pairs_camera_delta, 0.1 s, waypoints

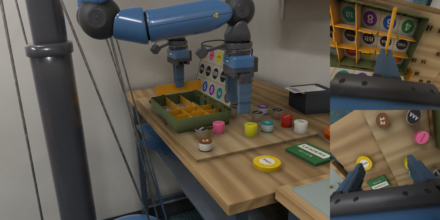R 184 -19 800, 6 95 30, -9 -30 95, 94. L 50 -95 1125, 6 95 31, -32 -28 90, 2. Base. Camera 376, -6 -95 -31

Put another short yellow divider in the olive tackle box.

R: position x=+0 y=-1 z=-1 | L: position x=+11 y=+15 z=-16 rotation rx=-0.5 ry=+0.3 rz=-0.2 grip=-2 | base forward=+0 left=+0 turn_left=+0.0
